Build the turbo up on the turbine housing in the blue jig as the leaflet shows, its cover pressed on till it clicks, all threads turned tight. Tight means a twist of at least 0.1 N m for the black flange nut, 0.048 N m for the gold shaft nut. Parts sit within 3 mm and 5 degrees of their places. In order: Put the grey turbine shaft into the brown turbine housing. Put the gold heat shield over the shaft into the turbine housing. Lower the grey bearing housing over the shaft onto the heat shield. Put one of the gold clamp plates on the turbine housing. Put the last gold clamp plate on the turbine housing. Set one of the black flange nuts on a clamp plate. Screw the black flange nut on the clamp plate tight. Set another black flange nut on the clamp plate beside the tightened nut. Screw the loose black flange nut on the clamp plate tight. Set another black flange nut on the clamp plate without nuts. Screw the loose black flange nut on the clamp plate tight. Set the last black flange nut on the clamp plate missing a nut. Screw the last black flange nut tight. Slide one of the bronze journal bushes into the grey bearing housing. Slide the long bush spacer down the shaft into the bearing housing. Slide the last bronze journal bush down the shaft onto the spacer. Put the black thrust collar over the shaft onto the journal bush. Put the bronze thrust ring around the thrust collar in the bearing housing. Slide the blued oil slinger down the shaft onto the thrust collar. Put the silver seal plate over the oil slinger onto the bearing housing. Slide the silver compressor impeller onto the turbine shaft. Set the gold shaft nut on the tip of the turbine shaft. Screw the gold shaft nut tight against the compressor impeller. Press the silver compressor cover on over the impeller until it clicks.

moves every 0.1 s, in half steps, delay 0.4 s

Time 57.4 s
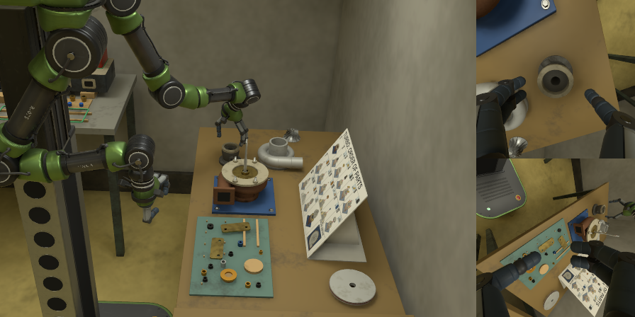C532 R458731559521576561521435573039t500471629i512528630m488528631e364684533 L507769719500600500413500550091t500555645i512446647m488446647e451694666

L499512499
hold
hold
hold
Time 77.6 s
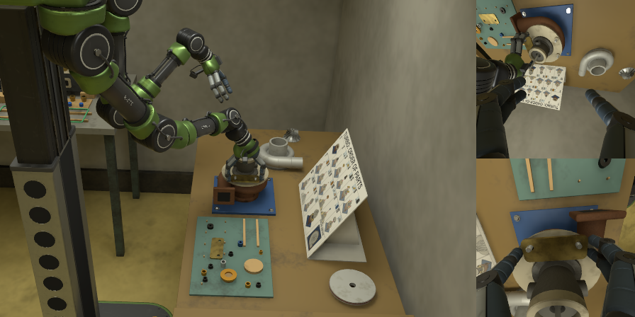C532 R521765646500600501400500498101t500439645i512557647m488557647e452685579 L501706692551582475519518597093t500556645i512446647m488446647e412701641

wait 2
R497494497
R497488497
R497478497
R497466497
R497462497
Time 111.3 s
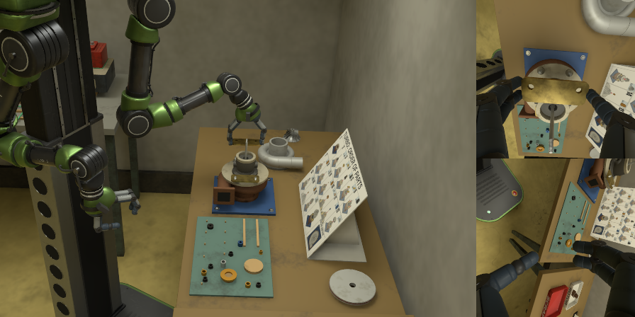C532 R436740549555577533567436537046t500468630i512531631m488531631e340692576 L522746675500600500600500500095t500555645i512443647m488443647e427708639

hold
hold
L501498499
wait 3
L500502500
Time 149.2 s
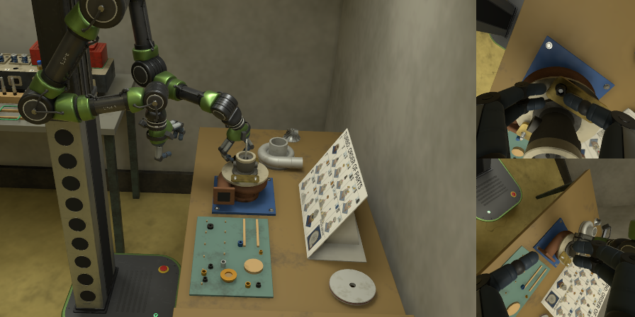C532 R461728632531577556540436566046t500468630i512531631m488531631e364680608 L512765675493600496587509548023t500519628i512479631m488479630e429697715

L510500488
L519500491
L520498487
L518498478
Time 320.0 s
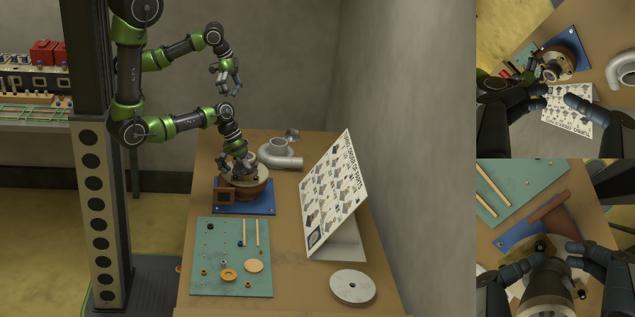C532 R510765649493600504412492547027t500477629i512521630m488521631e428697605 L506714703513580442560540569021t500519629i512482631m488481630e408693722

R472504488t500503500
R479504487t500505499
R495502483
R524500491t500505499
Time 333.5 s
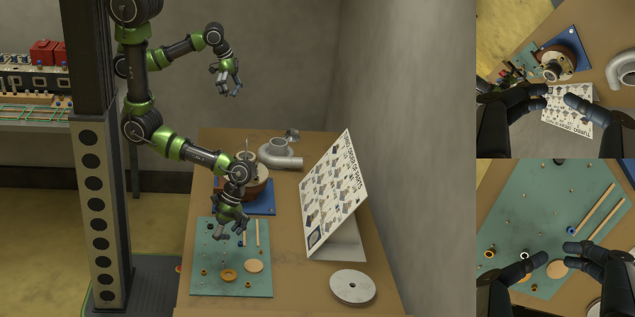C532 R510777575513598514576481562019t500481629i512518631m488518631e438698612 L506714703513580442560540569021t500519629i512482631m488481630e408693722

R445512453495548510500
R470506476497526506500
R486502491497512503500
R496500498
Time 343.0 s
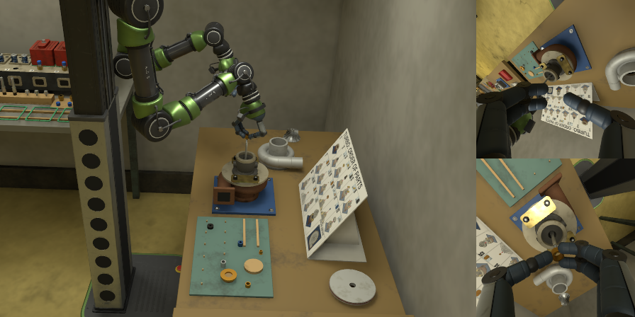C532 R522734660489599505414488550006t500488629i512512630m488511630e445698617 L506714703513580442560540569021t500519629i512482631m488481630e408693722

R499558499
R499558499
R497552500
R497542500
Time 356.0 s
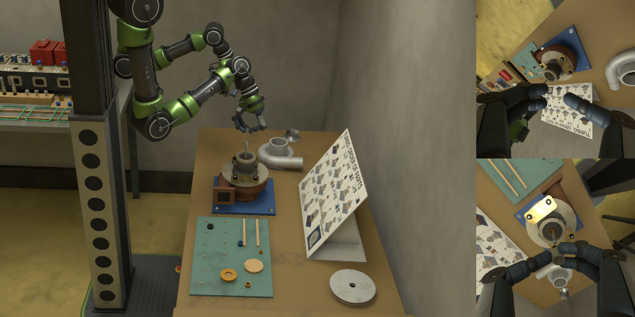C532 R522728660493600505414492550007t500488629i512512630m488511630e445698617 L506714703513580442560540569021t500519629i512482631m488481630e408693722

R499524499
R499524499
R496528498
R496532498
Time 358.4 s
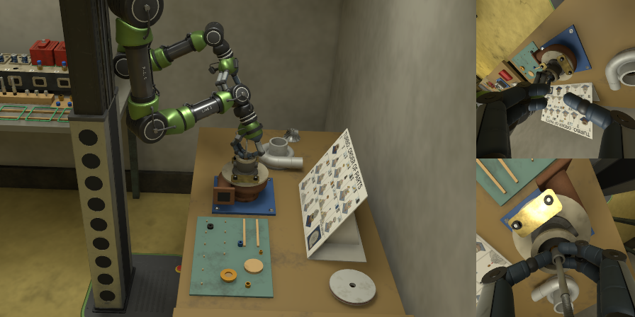C532 R521753660492600504414491550007t500488629i512512631m488511631e442698614 L506714703513580442560540569021t500519629i512482631m488481630e408693722

hold
hold
hold
Rt500499500
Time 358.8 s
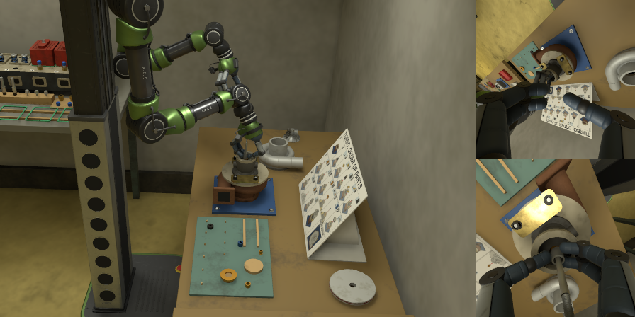C532 R521753660492600504414491550012t500485629i512514631m488514631e442698614 L506714703513580442560540569021t500519629i512482631m488481630e408693722

hold
Rt500498500
R499494499
R499484499
R500462500
R499440499t500501501m500501500
R500416497499500499500t500501501
R499402493
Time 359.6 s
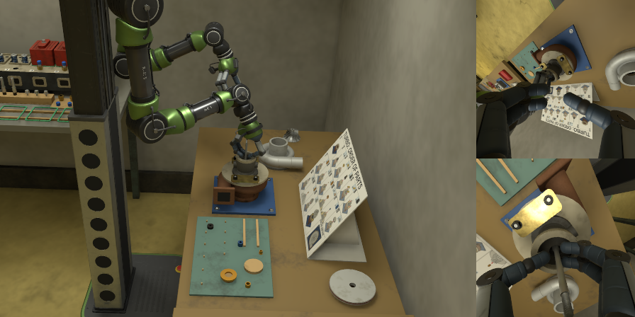C532 R521753660492600504414491550014t500483628i512515631m488514631e442698614 L506714703513580442560540569021t500519629i512482631m488481630e408693722

R500408470499506501500
R499424443499514501500
R501454407499524501500
R502476378500532500500
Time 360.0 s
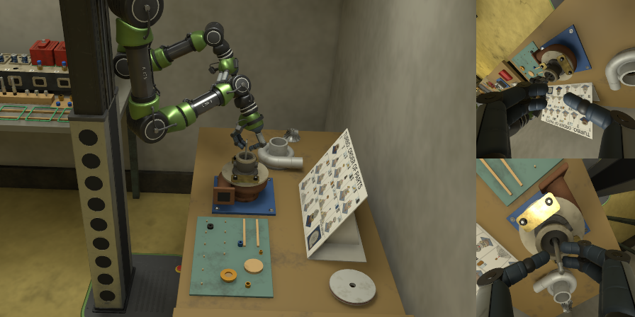C532 R522742659492600504414491550014t500484629i512515631m488515631e442698615 L506714703513580442560540569021t500519629i512482631m488481630e408693722

R501492360500536500500
R500498353500536500500
R500500353499536499500
R500502353497538500500
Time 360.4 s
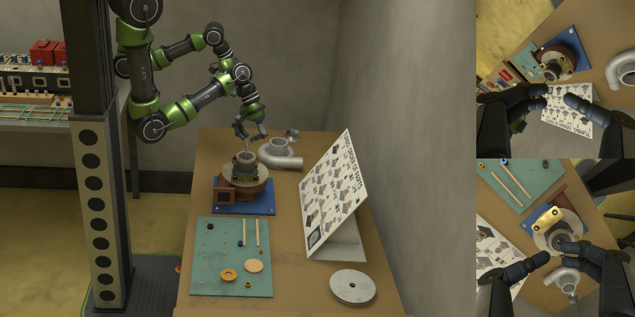C532 R522730649492600505419491557014t500484629i512515631m488515631e442698614 L506714703513580442560540569021t500519629i512482631m488481630e408693722

R501506354497538500500
R502516356497538500500
R502536364499538499500
R502556373499538499500
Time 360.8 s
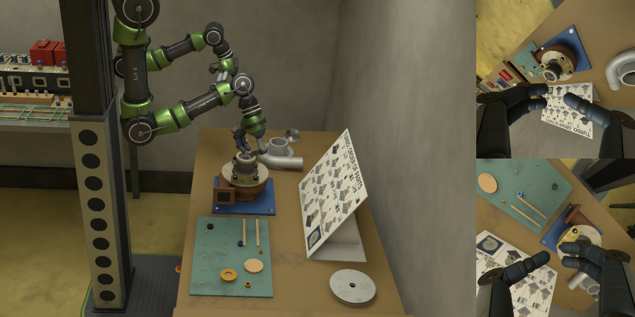C532 R522730624493600507433490574014t500484629i512515631m488515631e435698611 L506714703513580442560540569021t500519629i512482631m488481630e408693722

R500576380497538500500
R501590384497538500500
R503598388497538500500
R502600391499538499500
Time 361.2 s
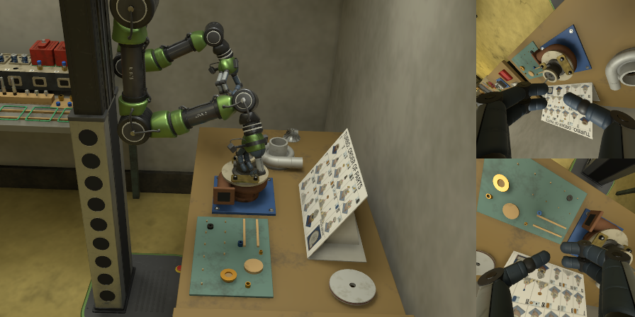C532 R523733599495600508452490587014t500484629i512515631m488515631e434698612 L506714703513580442560540569021t500519629i512482631m488481630e408693722

R501600390499538499500
R501598390496538498500
R501598390496538498500
R502598391497538500500
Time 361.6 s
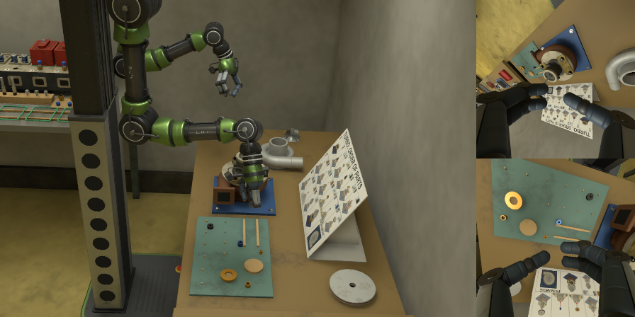C532 R523748579497600509472490596014t500484629i512515631m488515631e436698613 L506714703513581442560540569021t500519629i512482631m488481630e408693722

R502596394499536499500
R501590401499534499500
R500572421499526499500
R499550443497520500500
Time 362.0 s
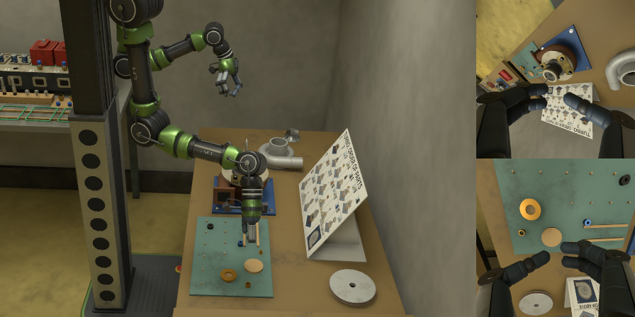C532 R524765560499600509495491599014t500484629i512515631m488515631e444698610 L506714703513581442560540569021t500519629i512482631m488481630e408693722

R500526470
hold
hold
R499498501
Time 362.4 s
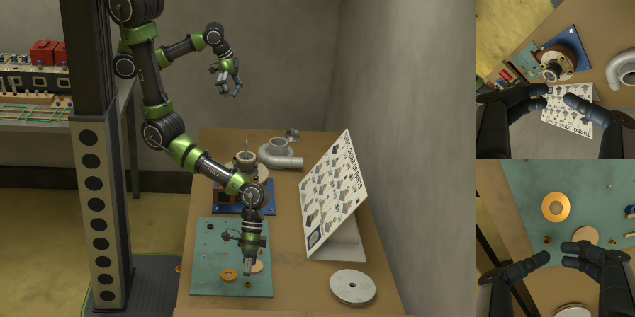C532 R524780544501600509514491599014t500484629i512515631m488515631e456696601 L506714703513581442560540569021t500519629i512482631m488481630e408693722

hold
R499500501t500496500i500504500m500504500
R499508501
R499518501
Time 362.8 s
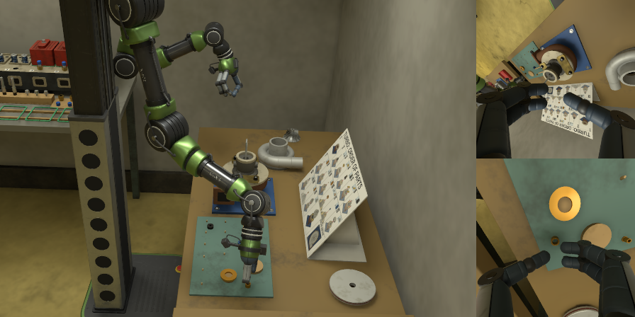C532 R524783541501600508517492598014t500484629i512515631m488515631e459695599 L506714703513581442560540569021t500519629i512482631m488481630e407693722

R499534501501500499500
R499544501
R499548501
R497544503499500499500
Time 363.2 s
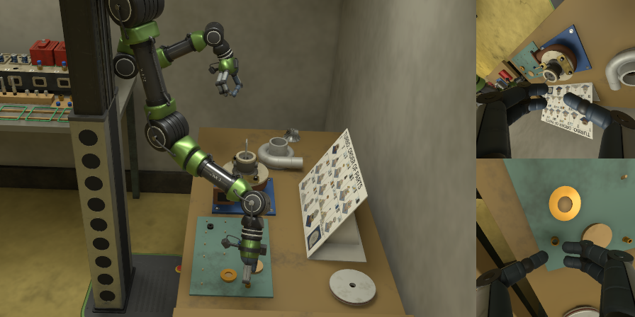C532 R524783542501600508517492598020t500481630i512518631m488518631e459695599 L506714703513581442560540569021t500519629i512482631m488481630e408693722

R499532501
R499520501
R499510501
hold
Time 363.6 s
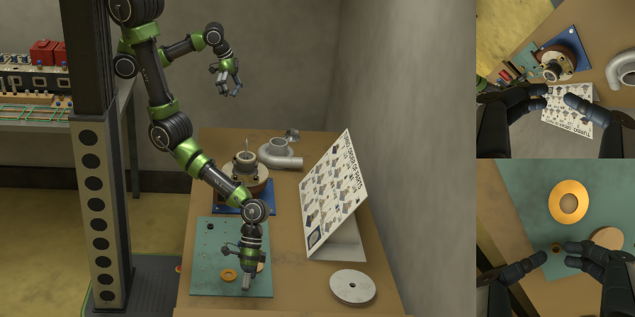C532 R524791542501600509517491598022t500480630i512519631m488519631e462694597 L506714703513581442560540569021t500519629i512482631m488481630e408693722

hold
hold
Rt500499501
Rt500503501i500495500m500495500
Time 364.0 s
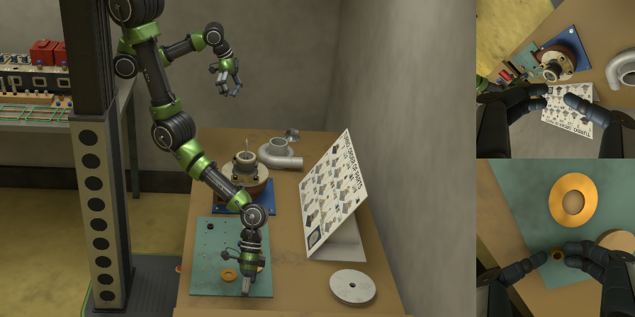C532 R524795542502600508517492598021t500480629i512519631m488519631e464693595 L506714703513581442560540569021t500519629i512482631m488481630e407693722

R497500503t500504501
Ri500495500m500495500
R497498503t500504501i500495500m500495500
Rt500505501i500495500m500495500
Rt500505500i500495500m500495500
Rt500500499i500499500m500494500
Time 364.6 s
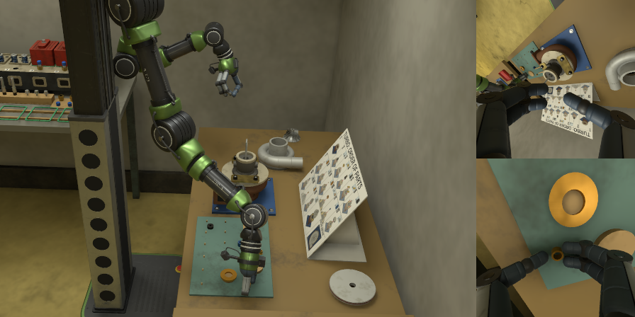C532 R524795542502600508517492598016t500483629i512516631m488516631e464693595 L506714703513581442560540569021t500519629i512482631m488481630e408693722

Rt500502498i500498498m500499498
Rt500504497i500496497m500498497
Ri500497498m500500498
Rt500503499i500498499
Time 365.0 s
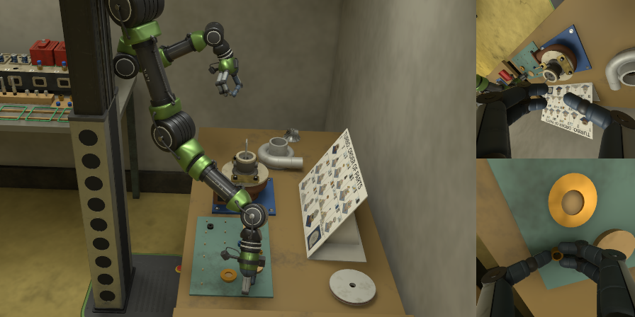C532 R524794542502600508517492598007t500487630i512512632m488511631e464693595 L506714703513581442560540569021t500519629i512482631m488481630e408693722

Rm500499500
R499500501i500497498
hold
hold
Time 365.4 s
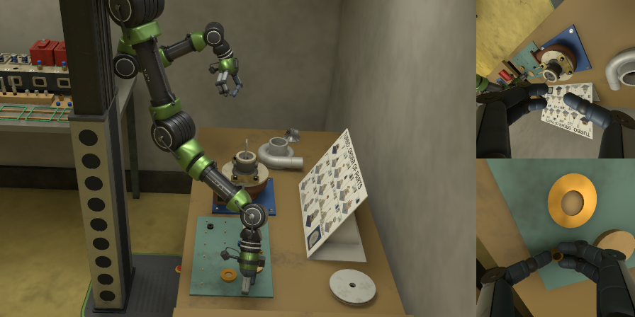C532 R524795542502600508517491598006t500487629i512511631m488510630e464693595 L506714703513581442560540569021t500519629i512482631m488481630e408693722

hold
hold
hold
Rm500498499
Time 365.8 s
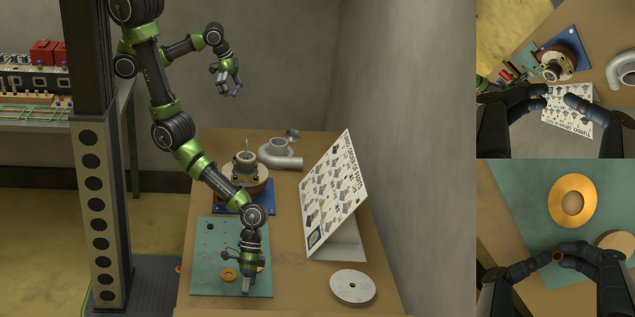C532 R524795542502600508517491598007t500487629i512511631m488511630e464693595 L506714703513581442560540569021t500519629i512482631m488481630e407693722

hold
Rt500503498
hold
Ri500496498
Rt500503499
R499498501
R499494501
R499488501
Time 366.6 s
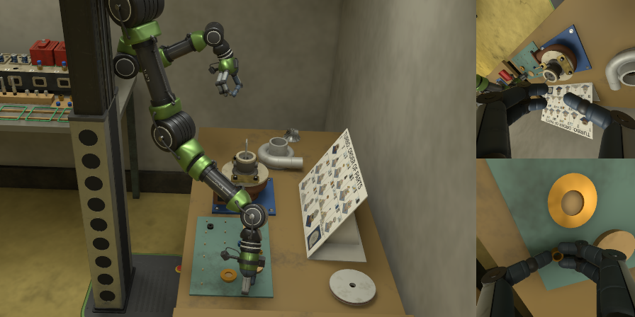C532 R524795542502600508517491598006t500488629i512511630m488510630e464693595 L506714703513581442560540569021t500519629i512482631m488481630e408693722

R498474504
R497458514500496500500
R496442539500488500500
R496432566500478500500
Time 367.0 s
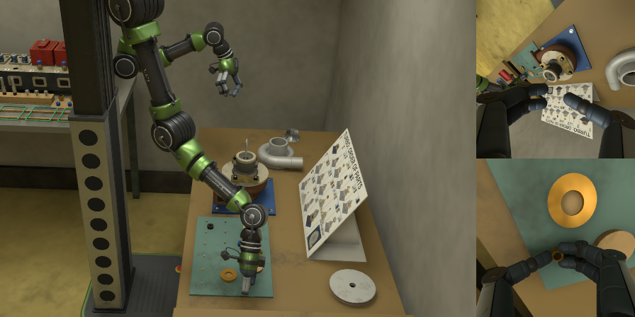C532 R524795542502600508517491598006t500488629i512511631m488510630e464693595 L506714703513581442560540569021t500519629i512482631m488481630e407693722

R495428597500468500500
R496428619500460500500
R495428630500456500500
R495428633503454500500
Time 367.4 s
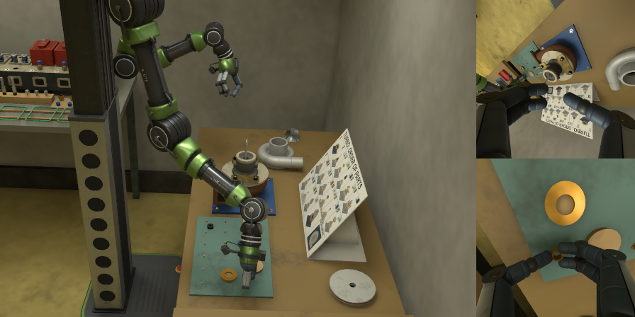C532 R524789544502600508514492599006t500488629i512511631m488510630e459695599 L506714703513581442560540569021t500519629i512482631m488481630e407693722

R495430633503454500500
R495430633503454500500
R495430633501456501500
R495430633501456501500
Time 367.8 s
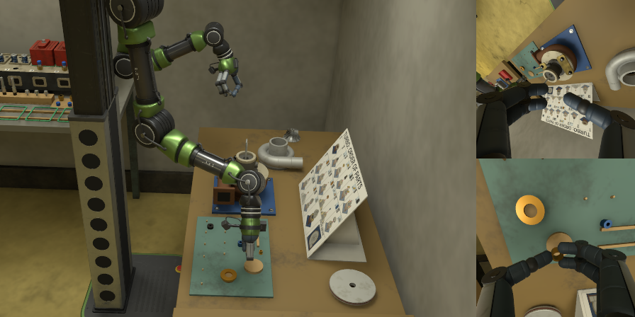C532 R524776562500600508493492599006t500488629i512511631m488510630e446698609 L506714703513581442560540569021t500519629i512482631m488481630e407693722

R495430633503456500500
R494430634503454500500
R495430633503454500500
R494430634501454501500
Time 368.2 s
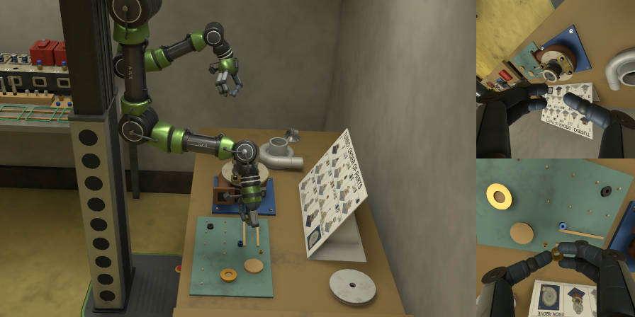C532 R523764585497600508467492594006t500488629i512511631m488510630e434698613 L506714703513581442560540569021t500519629i512482631m488481630e408693722

R497430634503456500500
R497430634503454500500
R497430634503454500500
R497430634501454501500
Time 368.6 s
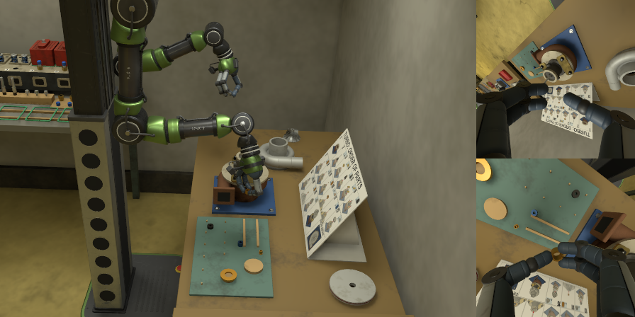C532 R522752608495600507443492582006t500488629i512511631m488510630e429698611 L506714703513581442560540569021t500519629i512482631m488481630e408693722

R497430634501456501500
R495434630501458501500
R496448613501462501500
R497464590503470500500
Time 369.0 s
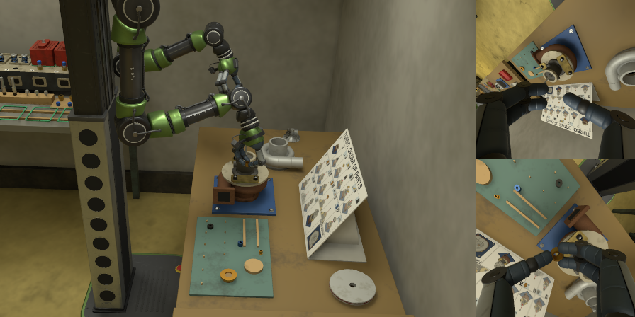C532 R522740630494600505423492564006t500488629i512511631m488510630e432698610 L506714703513581442560540569021t500519629i512482631m488481630e408693722

R498486557503480500500
R498500530
R498504510500496500500
hold
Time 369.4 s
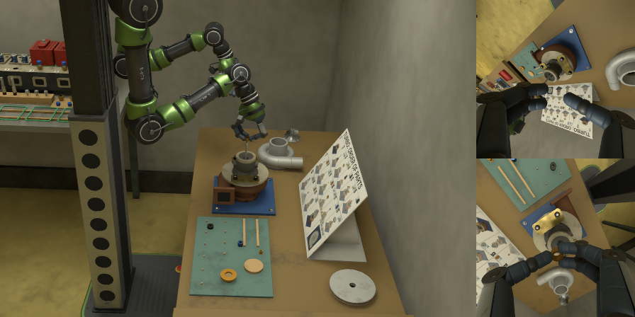C532 R522729652492600503410491543006t500488629i512511631m488510630e441698614 L506714703513581442560540569021t500519629i512482631m488481630e408693722

hold
hold
hold
hold
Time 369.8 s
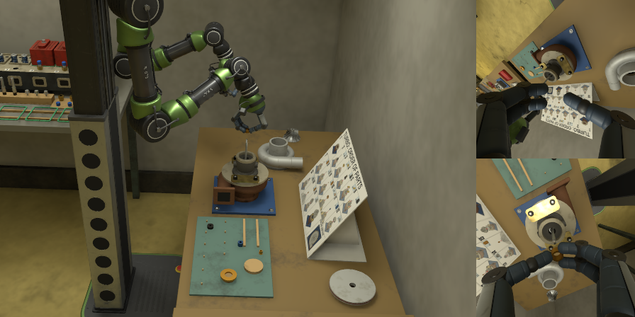C532 R522728660492600503407491534006t500488629i512511631m488510630e444698616 L506714703513580442560540569021t500519629i512482631m488481630e408693722

R497500497
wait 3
R497502500
R496508498
R496518498499500501500
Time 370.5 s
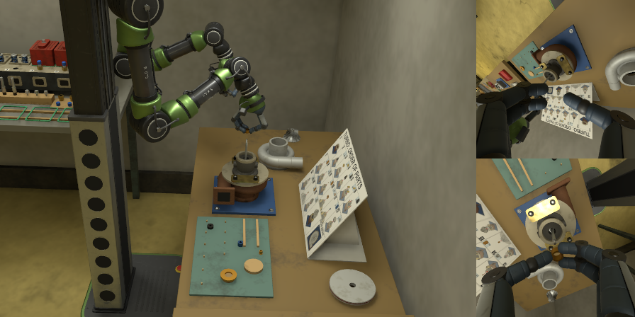C532 R522728660492600503406491534006t500488629i512511631m488510630e444698616 L506714703513580442560540569021t500519629i512482631m488481630e408693722

R497524497
R499526499499500501500
R499524499499500501500
R497522500
